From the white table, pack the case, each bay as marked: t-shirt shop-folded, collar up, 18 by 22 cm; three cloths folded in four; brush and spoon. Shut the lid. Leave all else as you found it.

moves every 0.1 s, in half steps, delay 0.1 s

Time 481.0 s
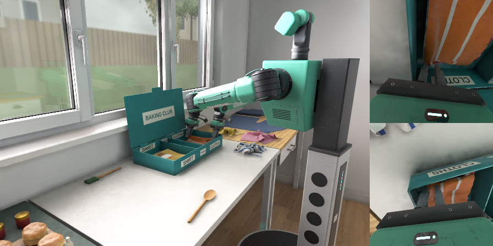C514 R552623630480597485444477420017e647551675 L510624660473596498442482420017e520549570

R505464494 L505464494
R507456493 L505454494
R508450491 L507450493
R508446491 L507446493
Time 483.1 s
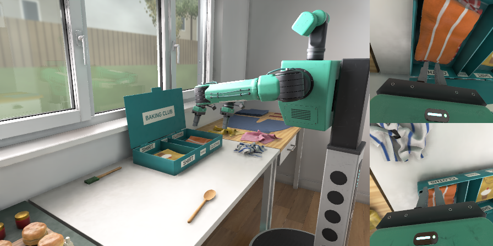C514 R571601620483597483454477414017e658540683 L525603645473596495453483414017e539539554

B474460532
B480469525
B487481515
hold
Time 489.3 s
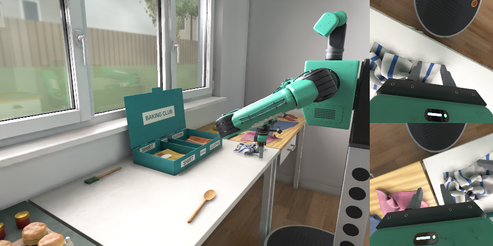C514 R639616627500600500431500428047e697543698 L614633586500600500468500405049e554570517

L502504499
L502506499
L500506497500500500497
L500506497
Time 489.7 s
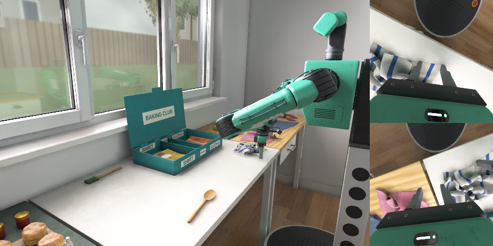C514 R639616627500600500431500428047e697543698 L614634586500600500468500405048e554571517

L500506497
hold
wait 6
L502506499500500500497
L501506502
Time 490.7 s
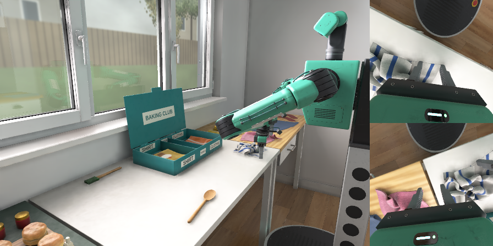C514 R640616627500600500431500428047e697543698 L614634586500600500468500405044e554571517

L501504502500500500495
L502504503
L502506503500500500496
L504506502
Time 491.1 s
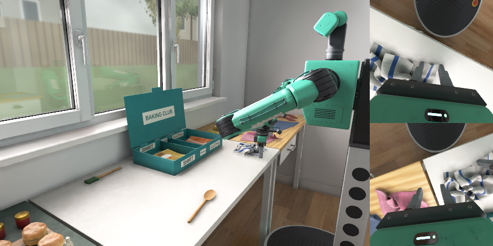C514 R639616627500600500431500428047e697543698 L615634587500600500468500405035e554571518

L504506502500500500496
L504504502
L502504503500500500496
L502506503
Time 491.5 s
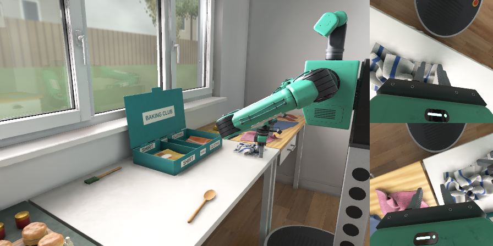C514 R639616627500600500431500428047e697543698 L615634588500600500468500405027e555571519

L502506503500500500496
hold
L504504502500500500496
L502506503
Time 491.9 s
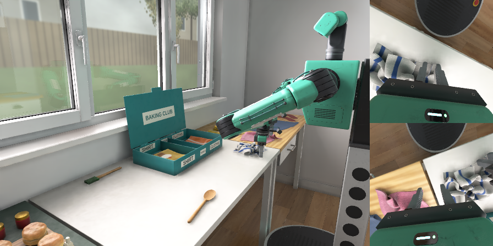C514 R639616627500600500431500428047e697543698 L615634589499600500468500405019e555571520

L502506503500500500496
L502506503
L502504503500500500495
L502506503
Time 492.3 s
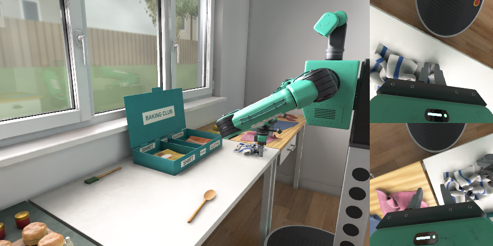C514 R640616627500600500431500428047e697543698 L616634590499600500468500405011e555571521

L504506502500500500497
L504504502
L504504502499500498497
L502506503
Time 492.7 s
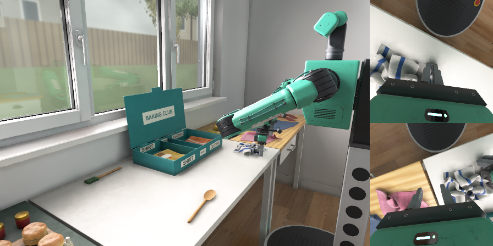C514 R639616627500600500431500428047e697543698 L616634591499600500468499405003e556572522

hold
hold
hold
hold
L502504499
L502506499
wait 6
L502504499
hold
L500506497
L500506497
hold
hold
